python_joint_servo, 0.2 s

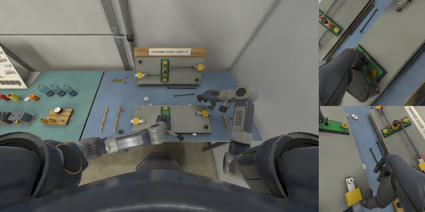R joints 69 23 -51 98 50 -90 -51, 442 -278 109, 0 0 -100, 71 70 0, 27, tips 16 18 107, 16 76 107, 7 44 74, -10 40 66, -21 39 59. L joints 38 23 -112 107 -11 -78 61, 325 -39 43, 0 1 -100, -95 32 0, 8, tips 18 -30 106, 20 -62 107, 6 -44 70, -10 -40 63, -21 -39 56. Torso joints 698. Base. Head 0 60. Camera 99 -1 692, 50 0 -87, 0 -100 0
right.servo_j([1.203, 0.404, -0.897, 1.714, 0.865, -1.566, -0.897])
right.gripper.move(0.027)
right.move_thumb(0.016, 0.018, 0.107)
right.move_index(0.016, 0.076, 0.107)
right.move_middle(0.007, 0.044, 0.074)
right.move_ring(-0.010, 0.040, 0.066)
right.move_little(-0.021, 0.039, 0.059)
left.servo_j([0.664, 0.407, -1.957, 1.860, -0.187, -1.369, 1.069])
left.gripper.move(0.008)
left.move_thumb(0.018, -0.030, 0.106)
left.move_index(0.020, -0.062, 0.107)
left.move_middle(0.006, -0.044, 0.070)
left.move_ring(-0.010, -0.040, 0.063)
left.move_little(-0.021, -0.039, 0.056)
torso.move(0.698)
base.move(0.000, 0.000, 0.000)
head.move(0.001, 1.049)

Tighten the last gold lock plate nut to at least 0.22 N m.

right.move_thumb(0.015, 0.017, 0.106)
left.servo_j([0.701, 0.625, -2.022, 1.889, 0.088, -1.118, 0.830])
left.gripper.move(0.000)
left.move_thumb(0.019, -0.044, 0.099)
left.move_index(0.021, -0.048, 0.100)
left.move_middle(0.006, -0.044, 0.067)
left.move_ring(-0.010, -0.040, 0.060)
left.move_little(-0.021, -0.039, 0.054)
head.move(0.002, 1.047)
